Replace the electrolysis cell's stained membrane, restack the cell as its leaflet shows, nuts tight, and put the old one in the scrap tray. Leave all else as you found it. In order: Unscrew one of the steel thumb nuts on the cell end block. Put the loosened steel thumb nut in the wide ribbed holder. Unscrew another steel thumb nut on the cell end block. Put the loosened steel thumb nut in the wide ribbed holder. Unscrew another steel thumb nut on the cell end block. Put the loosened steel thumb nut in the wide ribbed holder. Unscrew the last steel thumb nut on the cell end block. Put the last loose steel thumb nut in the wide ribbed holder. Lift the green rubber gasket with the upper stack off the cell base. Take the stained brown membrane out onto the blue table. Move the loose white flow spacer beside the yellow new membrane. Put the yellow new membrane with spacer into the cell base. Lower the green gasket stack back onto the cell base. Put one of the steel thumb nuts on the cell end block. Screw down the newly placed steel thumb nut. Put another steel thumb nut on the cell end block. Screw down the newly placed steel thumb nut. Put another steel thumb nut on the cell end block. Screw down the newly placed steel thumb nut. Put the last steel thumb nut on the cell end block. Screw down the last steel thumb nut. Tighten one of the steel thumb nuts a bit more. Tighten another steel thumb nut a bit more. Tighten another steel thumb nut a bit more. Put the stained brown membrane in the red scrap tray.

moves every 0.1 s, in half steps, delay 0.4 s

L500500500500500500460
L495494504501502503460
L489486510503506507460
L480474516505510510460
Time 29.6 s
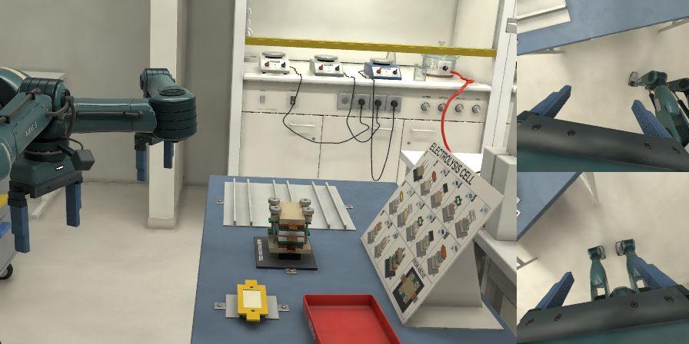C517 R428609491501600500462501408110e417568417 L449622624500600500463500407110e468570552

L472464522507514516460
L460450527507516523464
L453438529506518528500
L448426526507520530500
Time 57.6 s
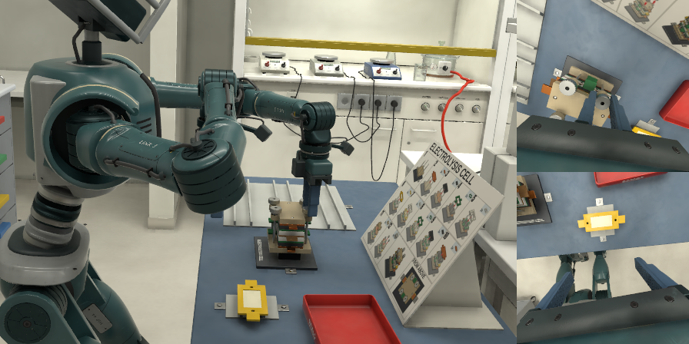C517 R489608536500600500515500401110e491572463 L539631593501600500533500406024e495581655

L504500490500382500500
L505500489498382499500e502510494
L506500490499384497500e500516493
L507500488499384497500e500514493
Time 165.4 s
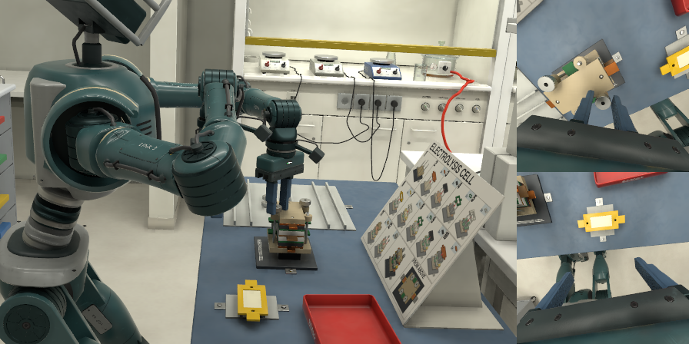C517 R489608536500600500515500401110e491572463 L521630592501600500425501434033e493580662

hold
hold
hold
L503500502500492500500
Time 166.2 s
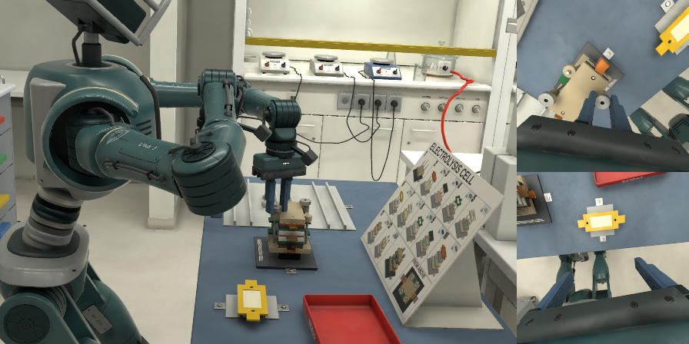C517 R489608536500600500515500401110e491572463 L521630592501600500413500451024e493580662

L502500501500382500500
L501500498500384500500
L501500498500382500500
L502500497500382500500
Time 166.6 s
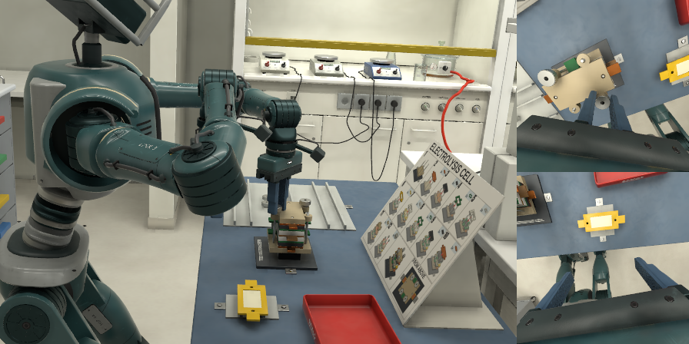C517 R489608536500600500515500401110e491572463 L521630592501600500449500414024e493581662

L500500496500384500500
L502500494500384500500
L502500494500382500500
L503500492501382498500
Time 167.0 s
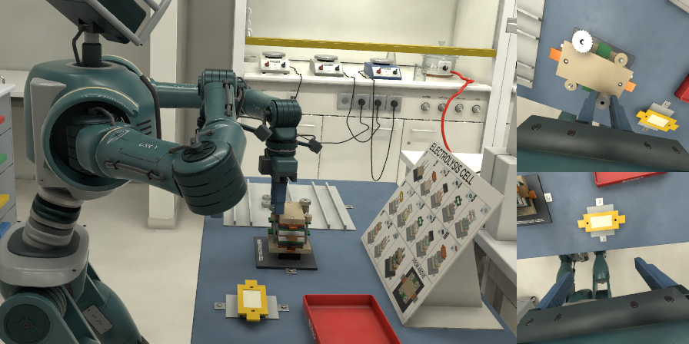C517 R489608536500600500515500401110e491572463 L521630593501600500530500405024e493581663

L504500493499384497500
L505500492499384497500
L505500492498384496500
L508500491498382496500
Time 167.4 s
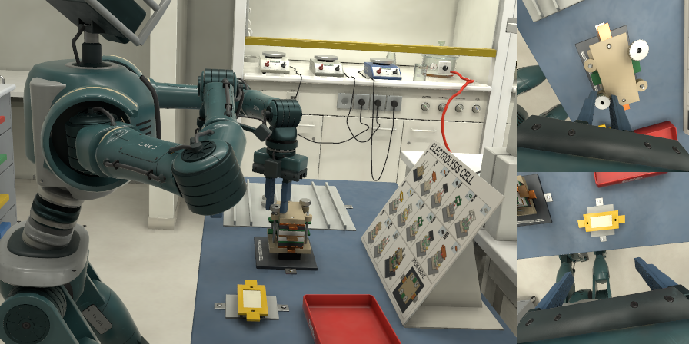C517 R489608536500600500515500401110e491572463 L521630593500600501591500459024e493582662

L510500492498382496500
L510500492499382497500
L510498495499382497500
L510498495499382497500
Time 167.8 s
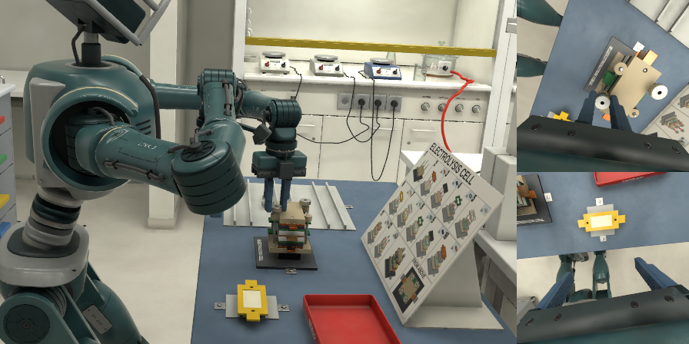C517 R489608536500600500515500401110e491572463 L520630593500600501592500540024e493583662

L512498496499382494500
L512496496500384496500
L511496497500384496500
L511496497500382496500
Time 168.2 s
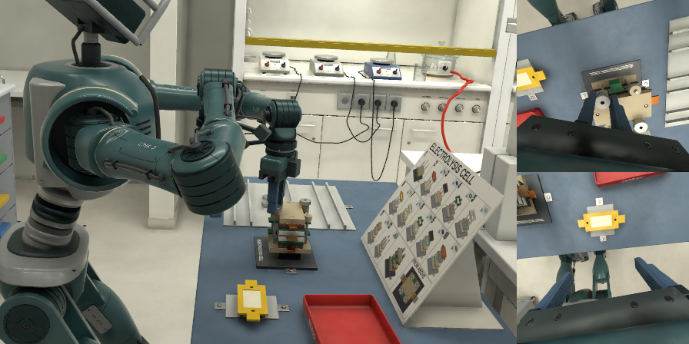C517 R489608536500600500515500401110e491572463 L520630593499600501531500595024e493584662

L510496499500382496500
L510496499502382497500
L509496501501382498500
L507496500501390498500e499512497
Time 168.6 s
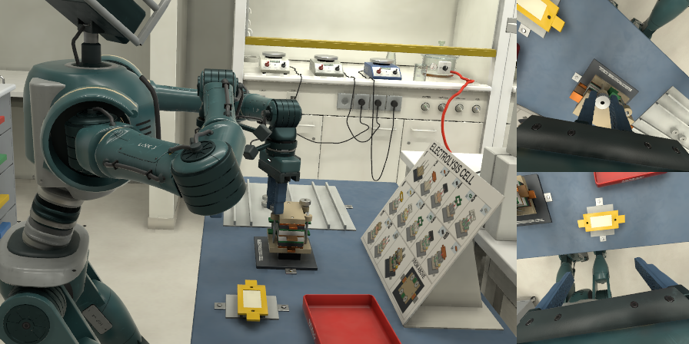C517 R489608536500600500515500401110e491572463 L520630592499600500451499587024e493585662

L506498502499428497500
hold
hold
hold
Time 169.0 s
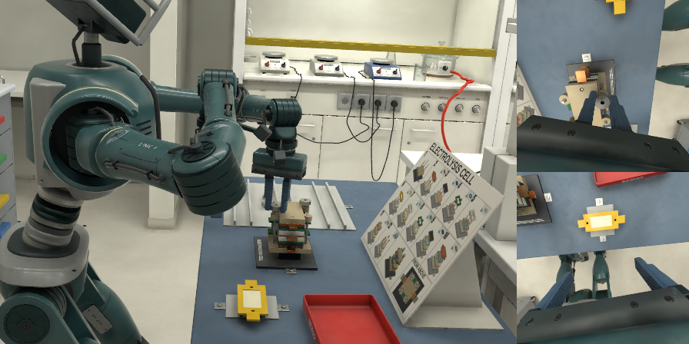C517 R489608536500600500515500401110e491572463 L520629592500600500402500521024e493586661

L498478506500504500500
L498460518500510500500e499466513
L499464551500530500500e485454547
L499482584500552500500
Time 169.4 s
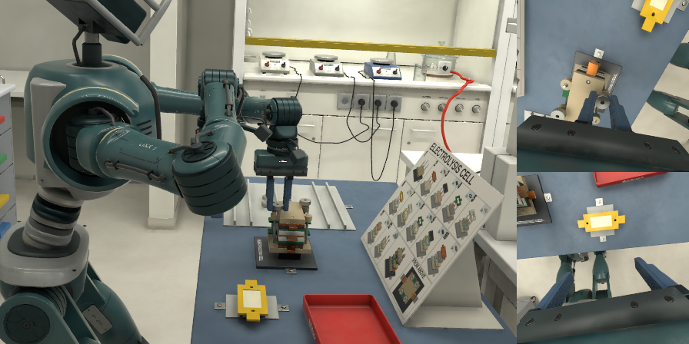C517 R489608536500600500515500401110e491572463 L521629592501600499401501489024e493588661

L498494605500564500500
L496500608500566500500
L496506608500568500500
L497512607500568500500
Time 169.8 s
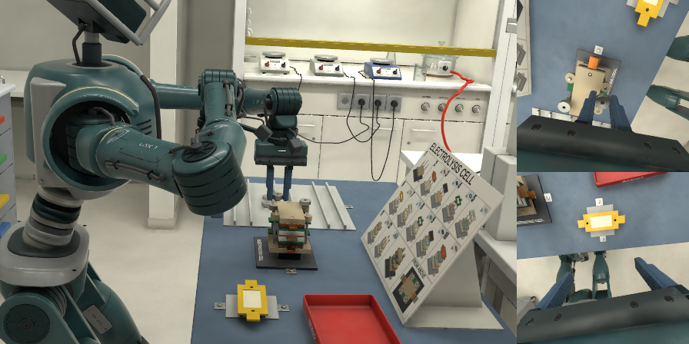C517 R489608536500600500515500401110e491572463 L521623597501600500400501499024e491582666

L498522605502568501500
L497534602502570501500
L496548597500570500500
L496558592500568500500
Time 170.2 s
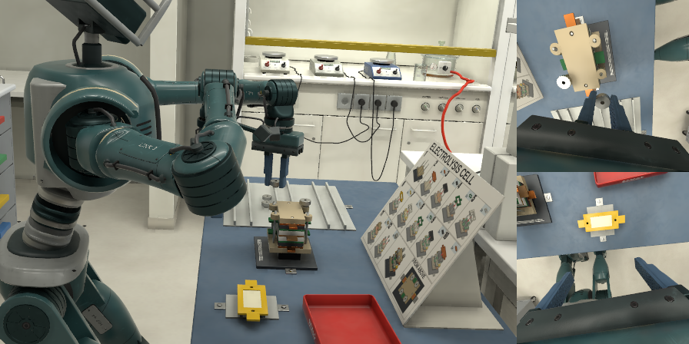C517 R489608536500600500515500401110e491572463 L520623619501600499410502544024e481582683

L497560591500568500500
L497562588501566498500
L496568578501560498500
L497570564500550500500
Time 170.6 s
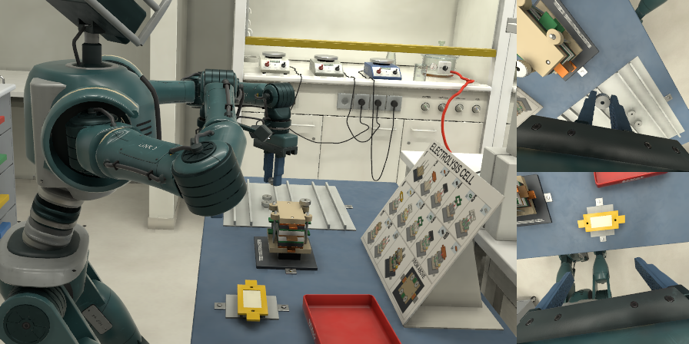C517 R489608536500600500515500401110e491572463 L520630640500600499442501582024e468584695

L499566539500530500500
L499558516
L501544503
L501530498
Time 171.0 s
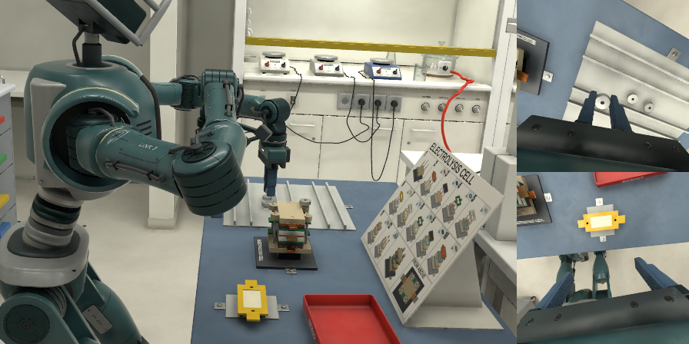C517 R489608536500600500515500401110e491572463 L519643658501600500485500599024e457588702

L501516498
hold
hold
hold
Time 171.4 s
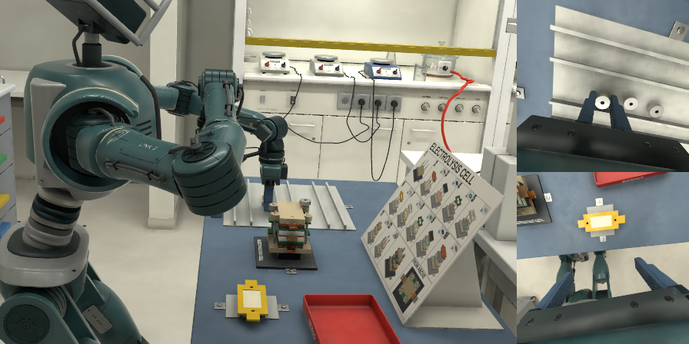C517 R489608536500600500515500401110e491572463 L519656663500600500498500600024e455592702

L500502500500500500518
hold
hold
L498500499
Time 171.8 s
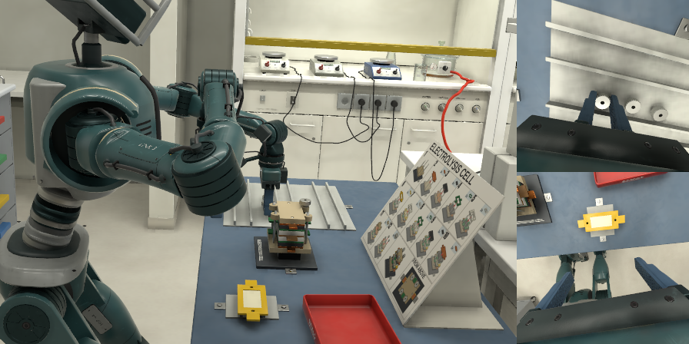C517 R489608536500600500515500401110e491572463 L519657663501600500498500600024e455592702

L498486499
L500462500500502500500
L505438489500518500500
L509424470500546500500
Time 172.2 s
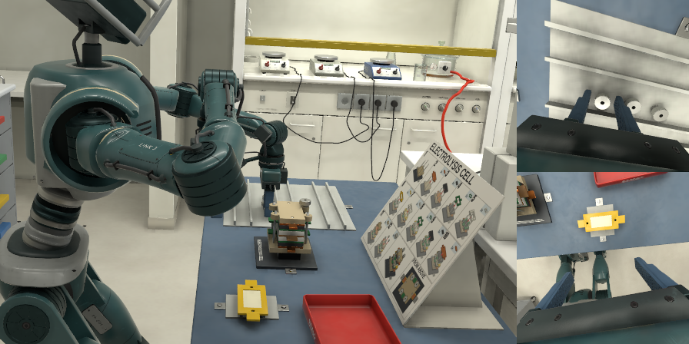C517 R489608536500600500515500401110e491572463 L519657663501600500498500600042e455592702

L515424450499574502500
L521436437499596502500
L522448431499608502500
L523452429500612500500
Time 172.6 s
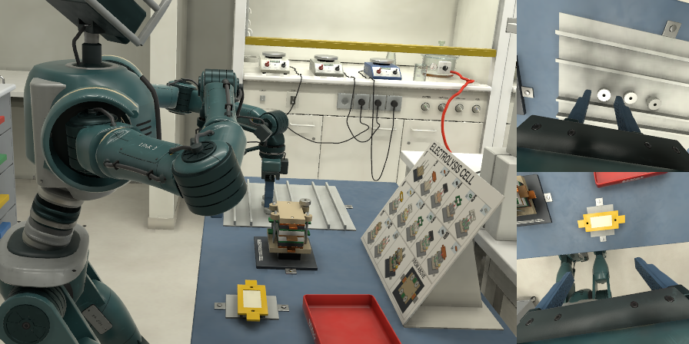C517 R489608536500600500515500401110e491572463 L519649662501600500507500600042e455590702

L523450429498612499500
L523450429498612499500
L523456429500612500500
L525464426500612500500
